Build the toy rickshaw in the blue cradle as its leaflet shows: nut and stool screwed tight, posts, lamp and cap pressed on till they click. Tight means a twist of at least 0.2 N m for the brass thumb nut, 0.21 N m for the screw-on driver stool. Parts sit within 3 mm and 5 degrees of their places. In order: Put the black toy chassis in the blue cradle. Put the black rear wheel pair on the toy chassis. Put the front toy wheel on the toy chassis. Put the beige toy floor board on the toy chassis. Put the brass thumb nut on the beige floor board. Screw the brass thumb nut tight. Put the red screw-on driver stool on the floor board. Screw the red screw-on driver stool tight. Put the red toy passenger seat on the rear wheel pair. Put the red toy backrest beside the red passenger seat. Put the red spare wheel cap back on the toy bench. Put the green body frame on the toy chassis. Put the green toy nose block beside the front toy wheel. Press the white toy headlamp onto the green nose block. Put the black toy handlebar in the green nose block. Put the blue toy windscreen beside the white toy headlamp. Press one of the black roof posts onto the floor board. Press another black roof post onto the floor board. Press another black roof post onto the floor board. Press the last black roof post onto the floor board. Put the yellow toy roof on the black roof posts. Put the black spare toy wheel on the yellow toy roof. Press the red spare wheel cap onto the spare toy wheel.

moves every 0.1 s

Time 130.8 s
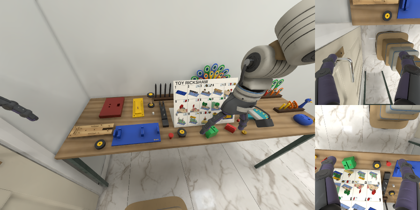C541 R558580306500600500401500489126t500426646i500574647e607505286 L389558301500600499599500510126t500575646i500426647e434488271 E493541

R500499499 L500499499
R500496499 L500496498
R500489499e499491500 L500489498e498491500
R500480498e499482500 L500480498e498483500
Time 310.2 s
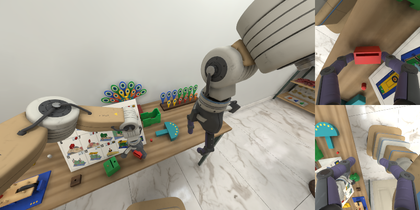C541 R529578295499600500518500402050t500467646i500533647e583493289 L471654318500600500414500550051t500534647i500466647e434552294 E493541

Lt500492498i500511498
Lt500479494i500531490
Lt500467487i500547478
Lt500465485i500551474
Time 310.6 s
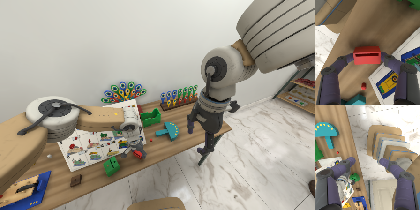C541 R529578295499600500518500402050t500467646i500533647e583493289 L471654318500600500414500550047t500531646i500468646e434552294 E493541

Lt500464485i500551474
Li500551473
hold
L499496499
L499491499
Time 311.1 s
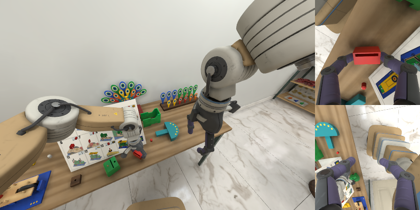C541 R529578295499600500518500402050t500467646i500533647e583493289 L471653318500600500414500550047t500531646i500468646e434551294 E493541

L499484499500503500500
L498477498500508500500
L496471498500518500500
L494470498499529500500e496470502
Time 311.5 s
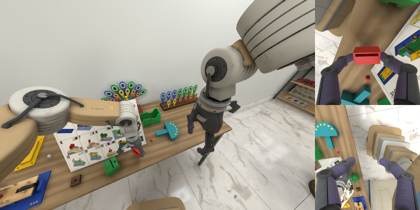C541 R529578295499600500518500402050t500467646i500533647e583493289 L470644318500600501424500565047t500531646i500468646e431545295 E493541

L491470498499539500500
L491471497500544500500
L490471497500546500500
L490471497500545501500
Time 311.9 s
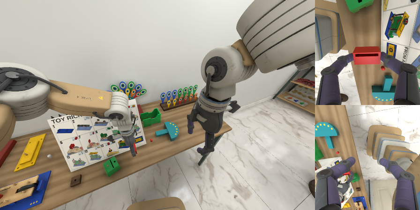C541 R529577295499600500518500402050t500467646i500533647e583493289 L466633318500600500475500597047t500531646i500468646e428532294 E493541

L490471497499546501500
L491473497499544500500
L492478497499537500500
L494483497500527500500
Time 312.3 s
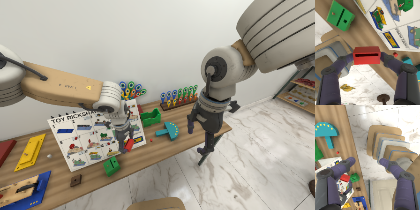C541 R529577295499600500518500402050t500467646i500533647e583493289 L463623317500600500532500595047t500531646i500468646e426521292 E493541

L497489498500516500500e497495498
Le498501500
L499498499
L499498499500500500500
hold
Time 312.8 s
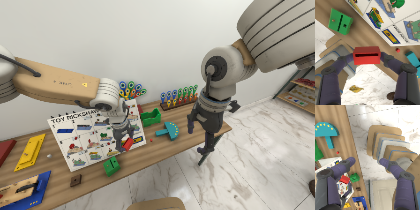C541 R529577295499600500518500402050t500467646i500533647e583493289 L463621317500600500541500591047t500531646i500468646e425519291 E493541

L500499499
B501502502
B504508510
B509516522
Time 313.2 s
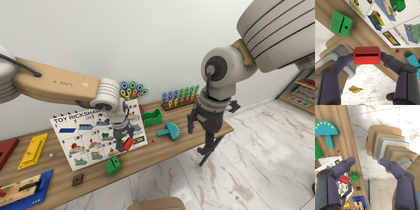C541 R529577295499600500518500402050t500467646i500533647e583493288 L462621317500600500541500591047t500531646i500468646e425519292 E493541

B513525534
B517534544
B520542554
B523549563
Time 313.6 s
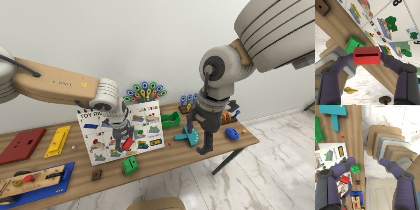C541 R529577295500600499518500402050t500467646i500533646e586493286 L462621317500600499540500591047t500531646i500468646e427519292 E493541

B526555571
B529561578
B529564582
B529565583
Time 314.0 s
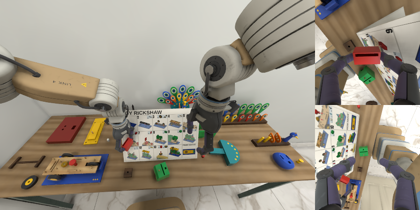C542 R529577294500600499518499402050t500467646i500533647e588493284 L462621317500600499540501591047t500531646i500468646e429519291 E493541

B529565583
B530565583
B529562580
B527558574
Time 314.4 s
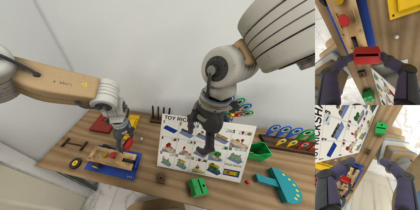C542 R529577294500600499518500402050t500467646i500533647e588493284 L463621317500600499540500591047t500531646i500468646e430519291 E493541

B524552566
B521545558
B518537548
B514528537
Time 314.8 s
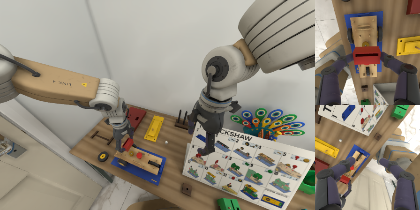C541 R530577294500600500518500402050t500467646i500533647e587493286 L463621316501600500540500591047t500531646i500468646e428518291 E493541

L502498499500500501500 B510520526
B505511514
hold
hold
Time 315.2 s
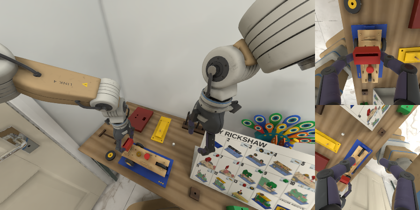C541 R530577294500600500518500402050t500467646i500533647e584493288 L463621317500600500540500591047t500531646i500468646e425518291 E493541

hold
hold
hold
hold
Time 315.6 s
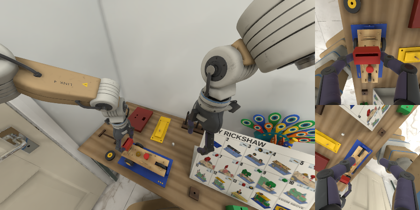C541 R529577295500600500518500402050t500467646i500533647e583493289 L463621317500600499540501591047t500531646i500468646e425519291 E493541

hold
L500500499
L502505499
L504512499
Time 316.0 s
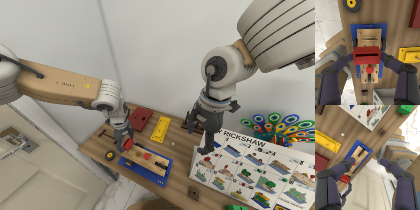C541 R529577295499600500518500402050t500467646i500533647e583493289 L463623317500600499540501591047t500531646i500468646e425519292 E493541

L506521499501501500500
L506527499
L504523498
L502515498
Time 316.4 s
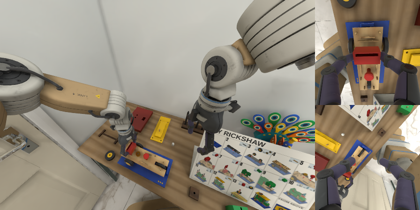C541 R529577295499600500518500402050t500467646i500533647e583493289 L465632317500600500541500591047t500531646i500468646e428527294 E493541

L501506499
hold
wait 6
L499499499
L498500499
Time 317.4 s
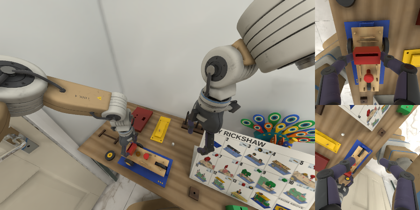C541 R529577295499600500518500402050t500467646i500533647e583493289 L465634317500600500541500591047t500531646i500468646e429528294 E493541

L498502500499501499500e498506501
L498503501e495511502
L498503501e495512502
L499504500e499509501
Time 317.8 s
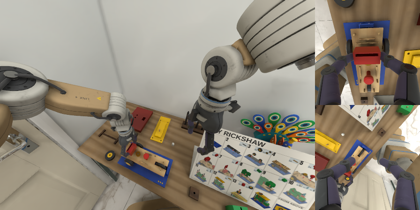C541 R529577295499600500518500402050t500467646i500533647e583493289 L465635318501600499542501591047t500531646i500468646e427531294 E493541

L499504499e500508501
L500503499500500500500
L500503499
L500505498
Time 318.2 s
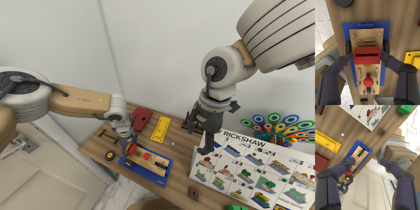C541 R529578295499600500518500402050t500467646i500533647e583493289 L465637318501600499542501591047t500531646i500468646e427534295 E493541

L499504499
L499504499
L499504499
L499503498
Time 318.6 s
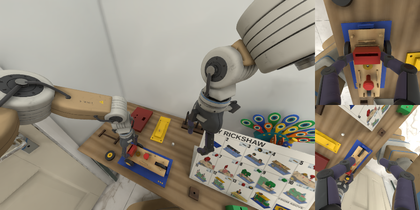C541 R529577295499600500518500402050t500467646i500533647e583493289 L465640318501600499542501591047t500531646i500468646e427535295 E493541

L499502499
L499501499
L500501499
hold
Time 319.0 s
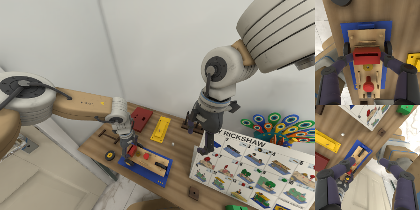C541 R529577295499600500518500402050t500467646i500533647e583493289 L465641318501600499542501591047t500531646i500468646e428536295 E493541

L499499499
hold
hold
R503500501500507500500 Lt500482495i500529491
R507500504500515500500t500499500i500501500 Lt500501500i500501500
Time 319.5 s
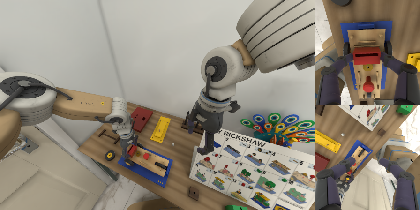C541 R530578295499600500515500401050t500467646i500533647e584493289 L465641318501600499542501591047t500531646i500467646e428536295 E493541

R514501509501526500500 Lt500502500i500498500
R519502513501536499500 L499498499t500504500i500496500
R523504515501543499500i500501500e517507499 L500495499t500506500i500494500
R524504515501545499500t500499500i500501500e516501494 L500489498t500507500i500494500
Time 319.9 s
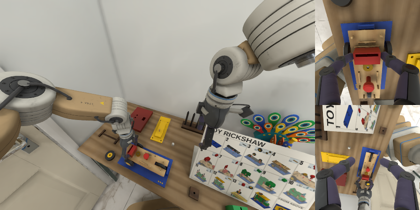C541 R537579300500600500469500405051t500466646i500534646e590496289 L465640318501600499542501591056t500536646i500463646e427536295 E493541

R525503515501547500500e516501493 L499478494500499500500t500504500i500497500
R524502516501547500500t500498500i500502500e516504496 L497468490500497500500
R524503516502546500500e513503495 L494460484500493500500i500501500
R524504516502546500500i500502500e512501494 L493455478500491500500
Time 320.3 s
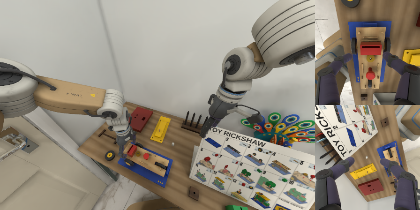C541 R548581307501600502417501445054t500464645i500535646e597496286 L464628314501600500538500593063t500540646i500460646e423527293 E493541

R523503515502546500500 L491451474499490500500
R524503515502546500500t500499500 L491449472499489500500
R524504516502546501500i500501500 L490449471499488500500
R525504516502546501500t500498500i500502500 L491449471499488500500
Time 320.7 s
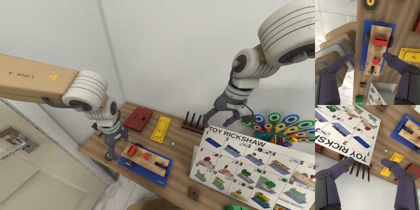C541 R558583314501600503400501507056t500464645i500536646e603499285 L460608304501600501523499597062t500540646i500461646e413514288 E493541

R525504517502547501500e510507499 L491448471499488501500e484466477
R524503516502546501500e505500496 L491449472499489501500e486466475
R524503516502546501500e505500497 L491451473499489501500e486470475
R524503516503546501500t500499500i500501500 L491454474498490500500e486475475
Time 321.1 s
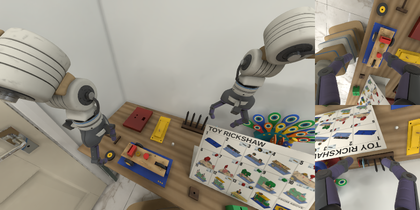C541 R568585321502600504426498567059t500462645i500537646e607501283 L456588294500600502507498600062t500540646i500461646e406500278 E493541

R524503516503547501500 L493465480498492500500
R524503516503546502500t500498500i500502500 L496477486499495500500
R524503517503546502500 L498487492499497500500
R525504516502546502500
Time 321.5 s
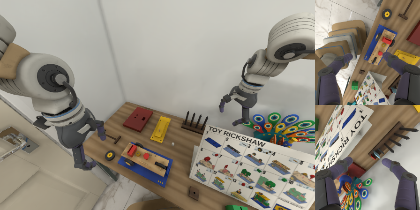C541 R579587328502600506483494598062t500461645i500539646e611506283 L454577288500600501499499600062t500540646i500461646e402494271 E493541

R524506515502544502500e503508503
R523511515503540502500
R521522514503531501500
R519535513502519500500
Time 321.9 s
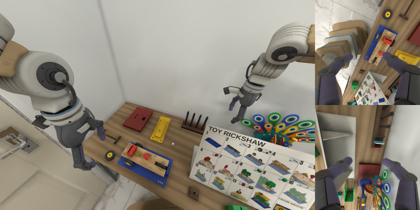C541 R589592335503600507538492592062t500460645i500539646e613510284 L454577288500600500499500600062t500540646i500461646e402494271 E493541

R518547512501510500500
R517554511e506538513
R516557510e506544512
R516558510e503544511
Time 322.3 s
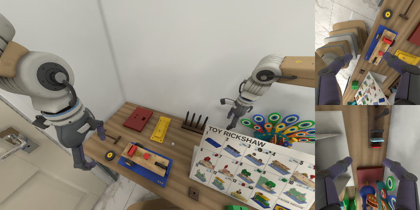C541 R596614340504600506547493588063t500460645i500539646e615525289 L454577288500600500499500600062t500540646i500461646e402494271 E493541

R516555510e499542510
R515552509e497538510
R511539507e495529508
R506526504e496522505
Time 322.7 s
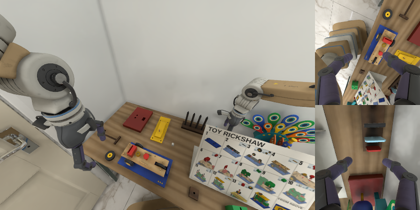C541 R603636344504600506546493588063t500460645i500539646e614540293 L454578288500600500499500600062t500540646i500461646e402495271 E493541

R502513501
hold
hold
R499498499
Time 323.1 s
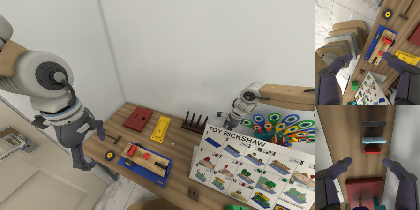C541 R603638345504600507546492589063t500460645i500539646e614542293 L454577288500600500499500600062t500540646i500461646e402494271 E493541

hold
hold
R498498499
R497498499
hold
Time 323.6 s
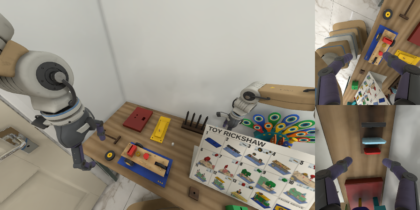C541 R603639345504600507546492589063t500460645i500539646e614542293 L454577288500600500499500600062t500540646i500461646e402494271 E493541

hold
hold
R502498502
R505498504
R504498503
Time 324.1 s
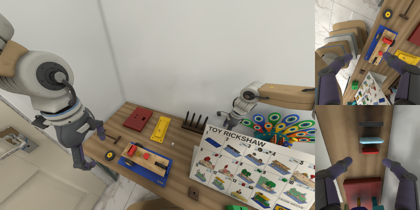C541 R604638346503600507546492589063t500460645i500539646e613543294 L454577288500600500499500600062t500540646i500461646e402494271 E493541

R502498500
hold
hold
hold
R498503501500499499500
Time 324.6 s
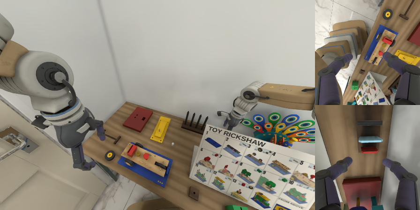C541 R605638346504600507546492589063t500460645i500539646e613543294 L454577288500600500499500600062t500540646i500461646e402494271 E493541

R497509503501498499500
R497515504501497499500
R497517505501497500500
R498517503500498500500
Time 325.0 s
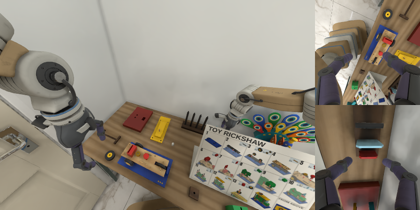C541 R604644348504600508543491590063t500460645i500539646e610546296 L454577288500600500499500600062t500540646i500461646e402494271 E493541

R499514501
R499509500
R499506499
hold
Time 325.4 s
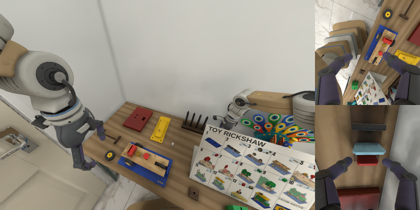C541 R604650349504600508542491590063t500460645i500539646e608550297 L454577288500600500499500600062t500540646i500461646e402494271 E493541

hold
hold
Rt500505500i500495500
hold
Ri500495500
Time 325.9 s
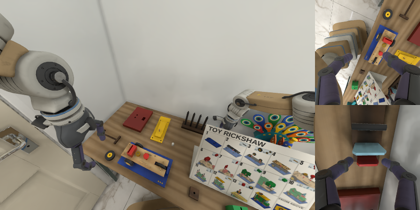C541 R604650349504600508542491590056t500464645i500536646e608550297 L454577288500600500499500600062t500540646i500461646e402494271 E493541

Rt500504500i500495500
Rt500504500i500495500
Rt500504500i500495500
Rt500504500i500495500
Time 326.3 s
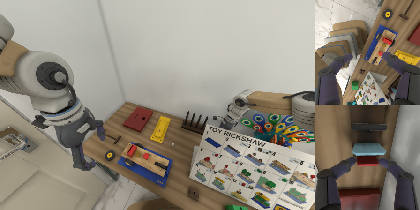C541 R604650349504600508542491590046t500468646i500531646e608550297 L454577288500600500499500600062t500540646i500461646e402494271 E493541

Rt500504500i500495500
Rt500504500i500495500
Rt500505499i500492498
Rt500518494i500473490
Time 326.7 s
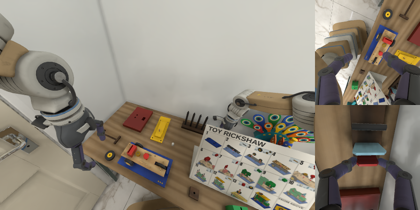C541 R604650349504600508542491590040t500471646i500528646e608550297 L454577288500600500499500600062t500540646i500461646e402494271 E493541

Rt500530488i500457478
Rt500534485i500453474
Rt500535484i500453474
hold
hold
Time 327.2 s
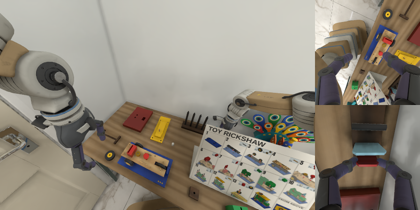C541 R604650349504600508542491590037t500473645i500526645e608550297 L454577288500600500499500600062t500540646i500461646e402494271 E493541

R499494499t500534485
R499487499
R496477498
R491467497
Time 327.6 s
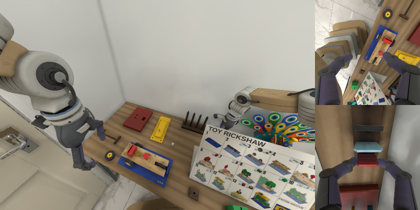C541 R603644349504600508542491590037t500473645i500526645e609547297 L454577288500600500499500600062t500540646i500461646e402494271 E493541

R483458496
R476451496e499473501
R471447495e495470502
R470448495499498500500e492471503
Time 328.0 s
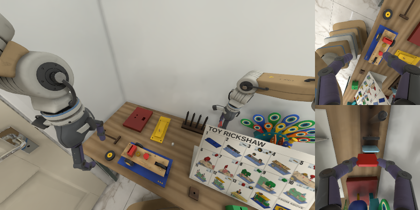C541 R594625348504600509541490590037t500473645i500526645e611537295 L454577288500600500499500600062t500540646i500461646e402494271 E493541

R468454495499492500500e487473505
R467464495498484499500e482474507
R467478494497473498500e479481509
R467488495496463498500e478487510
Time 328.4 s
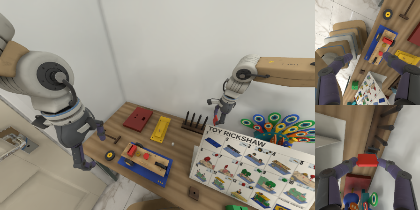C541 R581613347504600508515492599037t500473645i500526645e606527297 L454577288500600500499500600062t500540646i500461646e402494271 E493541

R467496495496458499500
R467498495496455499500
R468499494497456500500
R467498495497455500500
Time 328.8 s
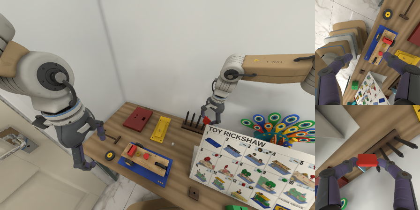C541 R568613345501600504453497588037t500473645i500526645e598524301 L454577288500600500499500600062t500540646i500461646e403494271 E493541

R468498495498456500500
R468498495498455501500
R468498495498455501500
R467498495498455501500
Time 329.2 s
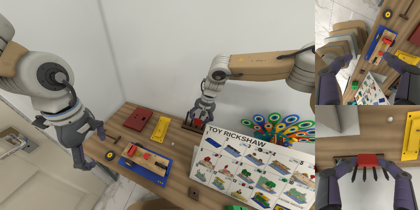C541 R555612344499600500410499544037t500473645i500526645e589523304 L454577288500600500499500600062t500540646i500461646e403494271 E493541

R467498495498456502500
R467499495499455503500e472493504
R468499495499455503500e472494503
R468498494499455503500e471497503
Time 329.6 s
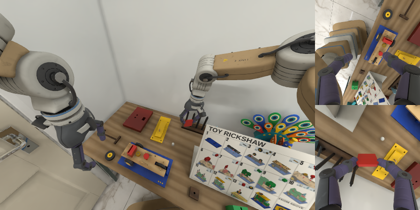C541 R541612342496600497402496481037t500473645i500526645e579520306 L454577288500600500499500600062t500540646i500461646e403494271 E493541

R469498495500456503500e472500503
R468499495500457504500
R465503494500463504500
R462508494500471503500
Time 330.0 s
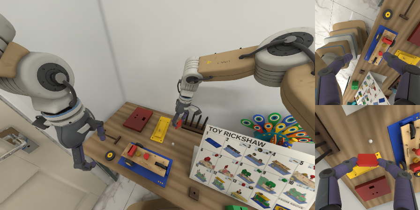C541 R527614341494600493428491431037t500473645i500526645e568520307 L454578288500600500499500600062t500540646i500461646e403494271 E493541

R458514493501481502500e463518502
R457517493501491501500e463523501
R465516494
R477510496
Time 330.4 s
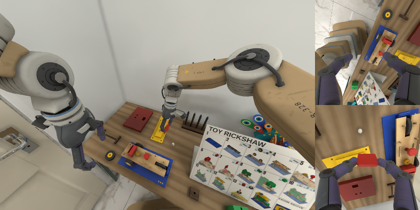C541 R512620339494600493438491422037t500473645i500526645e554527307 L454577288500600500499500600062t500540646i500461646e403494271 E493541

R489505497
hold
hold
hold
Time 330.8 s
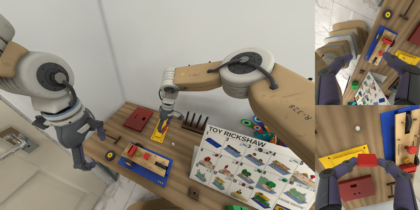C541 R510621339494600493437491423037t500473645i500526645e551529307 L454577288500600500499500600062t500540646i500461646e403494271 E493541

hold
hold
R502499498
R503499498
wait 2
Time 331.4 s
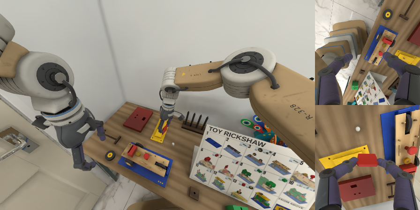C541 R510621339494600493437491423037t500473645i500526645e552528307 L454577288500600500499500600062t500540646i500461646e403494271 E493541

hold
B500502505
B499507518
B498513536
